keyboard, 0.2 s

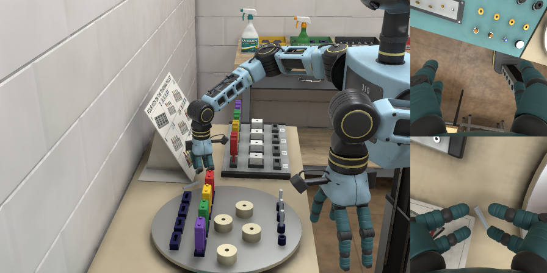R -23 808 1473, 0 100 0, 23 0 -97, 22, tips 19 -19 109, 19 19 109, -19 19 109, -19 -19 109. L 218 505 691, 0 100 0, -16 0 99, 112, tips 19 66 131, 19 -66 131, -19 -66 131, -19 66 131. Base. Camera 843, -1 42 91, 100 2 0

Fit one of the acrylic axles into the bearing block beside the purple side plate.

R> f13
